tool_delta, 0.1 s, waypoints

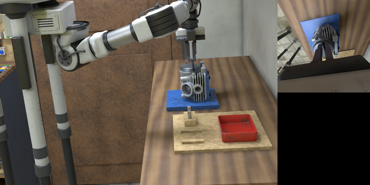R 171 485 1784, 0 99 -10, 100 0 -3, 11. Base. Camera 657, -3 32 95, 100 8 0

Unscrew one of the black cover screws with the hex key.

R477500500500501499500 B500500500
